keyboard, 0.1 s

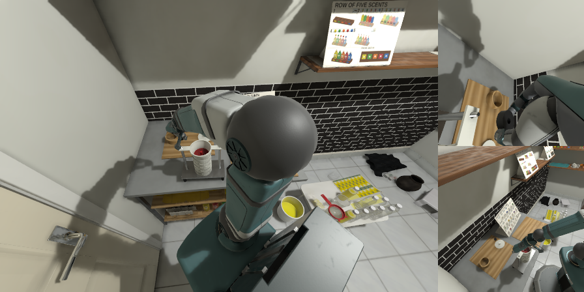R -179 496 496, 19 92 34, -87 -1 49, 15, tips 15 27 124, 15 67 125, 6 45 62. Base. Head -39 49. Camera 1598, 0 75 66, 100 0 0

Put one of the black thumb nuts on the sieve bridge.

> a1 f4 s6 q1 x15
